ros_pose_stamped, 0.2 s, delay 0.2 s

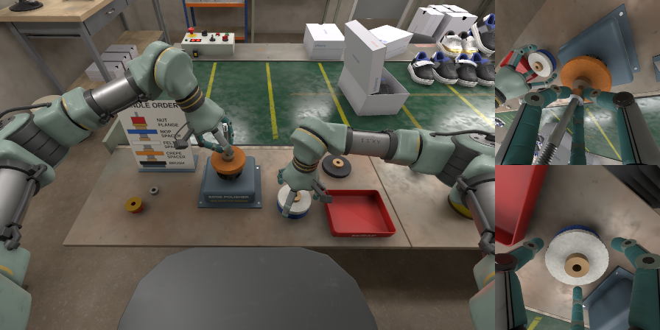R 440 -139 832, 0 0 -100, -1 100 0, 114, tips 0 -65 147, 56 32 147, -56 33 147. L 511 58 968, 0 -40 -92, 0 92 -40, 21, tips 0 18 145, 17 -9 146, -16 -7 145. Base. Head 0 50. Camera 104 0 1383, 64 0 -77, 0 -100 0
right_pose: {position: {x: 0.4397, y: -0.1391, z: 0.8318}, orientation: {x: -0.004, y: 1.000, z: 0.000, w: 0.001}}
right_gripper: {position: 0.1136}
right_thumb: {thumb_x: 0.0000, thumb_y: -0.0647, thumb_z: 0.1466}
right_index: {index_x: 0.0561, index_y: 0.0323, index_z: 0.1466}
right_middle: {middle_x: -0.0562, middle_y: 0.0326, middle_z: 0.1469}
left_pose: {position: {x: 0.5111, y: 0.0576, z: 0.9682}, orientation: {x: -0.002, y: 0.979, z: -0.206, w: 0.001}}
left_gripper: {position: 0.0206}
left_thumb: {thumb_x: 0.0000, thumb_y: 0.0183, thumb_z: 0.1449}
left_index: {index_x: 0.0169, index_y: -0.0093, index_z: 0.1456}
left_middle: {middle_x: -0.0157, middle_y: -0.0073, middle_z: 0.1446}
base: {forward: 0.0000, left: 0.0000, turn_left: 0.000}
head: {pan: 0.000, tilt: 0.873}

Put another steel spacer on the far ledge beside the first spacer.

right_pose: {position: {x: 0.4397, y: -0.1395, z: 0.8314}, orientation: {x: -0.004, y: 1.000, z: 0.000, w: 0.001}}
right_gripper: {position: 0.1143}
right_thumb: {thumb_x: 0.0000, thumb_y: -0.0650, thumb_z: 0.1466}
right_index: {index_x: 0.0564, index_y: 0.0326, index_z: 0.1466}
right_middle: {middle_x: -0.0566, middle_y: 0.0329, middle_z: 0.1468}
left_pose: {position: {x: 0.5116, y: 0.0557, z: 0.9995}, orientation: {x: -0.002, y: 0.998, z: -0.064, w: 0.000}}
left_gripper: {position: 0.0050}
left_thumb: {thumb_x: 0.0000, thumb_y: 0.0111, thumb_z: 0.1418}
left_index: {index_x: 0.0048, index_y: -0.0024, index_z: 0.1396}
left_middle: {middle_x: -0.0047, middle_y: -0.0032, middle_z: 0.1396}
base: {forward: -0.0001, left: 0.0000, turn_left: 0.000}
head: {pan: 0.000, tilt: 0.871}
